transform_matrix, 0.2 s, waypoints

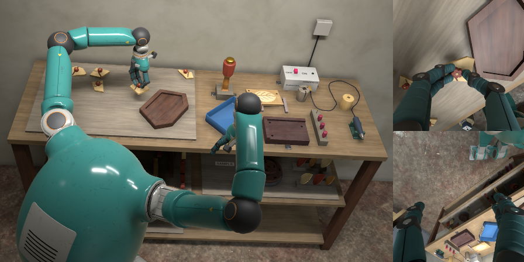R 290 -331 1113, 0 0 -100, 0 100 0, 126, tips 0 -75 146, 12 74 147, -12 74 147. L 564 269 906, -1 0 -100, -24 -97 0, 13, tips 0 15 146, 12 -14 146, -12 -17 147. Base. Camera -587 -667 2190, 61 33 -72, 57 -82 9
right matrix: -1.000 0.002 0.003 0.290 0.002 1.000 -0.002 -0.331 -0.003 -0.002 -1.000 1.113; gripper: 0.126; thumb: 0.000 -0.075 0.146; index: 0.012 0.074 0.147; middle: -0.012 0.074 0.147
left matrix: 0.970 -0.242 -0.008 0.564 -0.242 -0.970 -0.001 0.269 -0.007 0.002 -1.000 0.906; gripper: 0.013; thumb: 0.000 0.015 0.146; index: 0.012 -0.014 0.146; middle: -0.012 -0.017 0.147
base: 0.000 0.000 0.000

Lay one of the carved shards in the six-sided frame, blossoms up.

right matrix: -1.000 0.002 0.003 0.290 0.002 1.000 -0.001 -0.331 -0.003 -0.001 -1.000 1.113
left matrix: 0.866 -0.500 -0.004 0.588 -0.500 -0.866 0.001 0.227 -0.004 0.001 -1.000 0.906; gripper: 0.000; thumb: 0.000 0.011 0.144; index: 0.012 -0.012 0.145; middle: -0.012 -0.013 0.146
